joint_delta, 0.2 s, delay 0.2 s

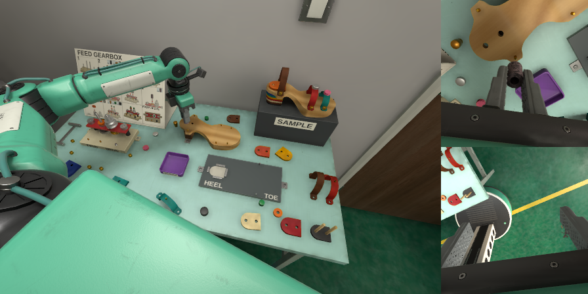R joints 147 61 -120 97 -62 108 -146, 495 -413 522, 0 0 -100, 0 -100 0, 110. L joints 57 65 -61 106 77 -92 5, 544 397 144, 1 0 -100, -53 -85 0, 18. Torso joints 675. Base. Head 27 52. Camera 121 34 659, 55 28 -79, 46 -89 0

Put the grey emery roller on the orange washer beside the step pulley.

R500500500500499500500500 L474618519493548537376482 B500500500 E500500
